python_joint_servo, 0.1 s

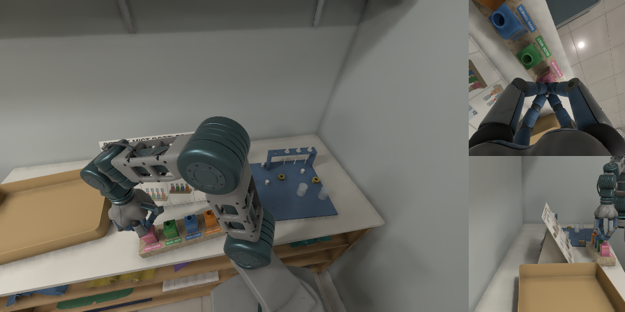R joints -26 -39 8 112 -1 60 -43, 348 384 138, -1 1 -100, -32 95 1, 8, tips 0 -13 156, 13 0 157, 0 14 157, -13 0 157. Torso joints 544. Base. Camera 21 149 719, 71 -13 -70, -18 -98 0
arm.servo_j([-0.459, -0.677, 0.136, 1.953, -0.018, 1.045, -0.749])
arm.gripper.move(0.008)
arm.move_thumb(0.000, -0.013, 0.156)
arm.move_index(0.013, 0.000, 0.157)
arm.move_middle(0.000, 0.014, 0.157)
arm.move_ring(-0.013, 0.000, 0.157)
torso.move(0.544)
base.move(0.000, 0.000, 0.000)

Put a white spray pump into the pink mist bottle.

arm.servo_j([-0.456, -0.682, 0.146, 1.974, -0.017, 1.011, -0.749])
arm.gripper.move(0.000)
arm.move_thumb(0.000, -0.005, 0.152)
arm.move_index(0.000, 0.000, 0.149)
arm.move_middle(0.000, 0.000, 0.149)
arm.move_ring(0.000, 0.000, 0.149)
